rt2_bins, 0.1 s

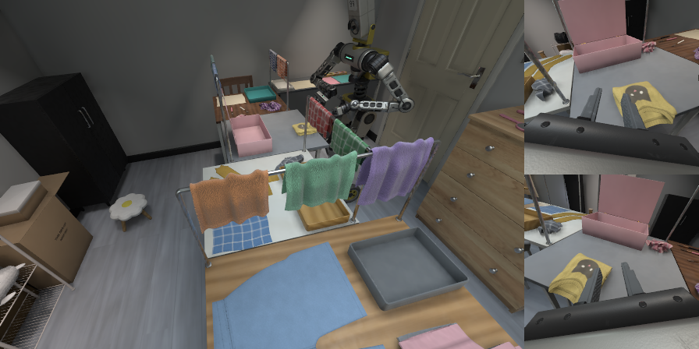R 337 -32 924, 92 28 -27, 37 -85 37, 35. L 336 171 925, 93 -21 -30, -31 -89 -34, 36. Base. Camera 975 1458 1583, -12 -76 -64, -98 20 -6

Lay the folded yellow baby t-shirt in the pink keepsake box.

0 131 129 125 129 137 122 173 131 127 125 127 137 133 173 128 128 128
